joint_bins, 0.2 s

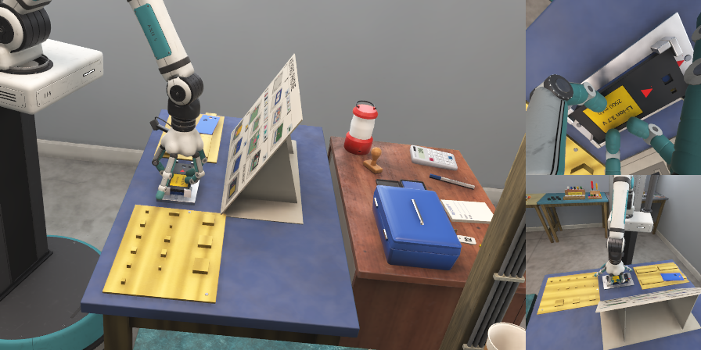R joints 2 33 116 0 30 -19, 525 -12 28, 0 0 -100, 95 30 0, 34, tips 0 -26 134, 113 -37 129, 14 19 133, -15 20 134, -110 -36 132. Torso joints 675. Base. Camera 1024 -1135 786, -21 84 -51, 94 31 12

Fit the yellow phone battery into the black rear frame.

128 127 128 128 129 128 52 128 131 127 128 128 128 127 127 127 129 126 127 126 128 127 128 128 128 128
